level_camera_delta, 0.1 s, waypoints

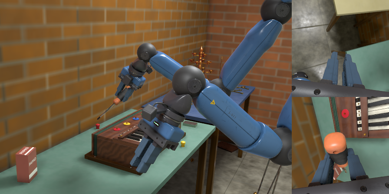R -86 360 1297, -43 86 26, 77 50 -38, 31. L 1 355 683, -46 88 -10, -61 -23 76, 15. Base. Camera 677, 1 27 96, 100 -4 0

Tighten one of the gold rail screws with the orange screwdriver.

R500499501507494499469 L500500500500500499500 B500501500
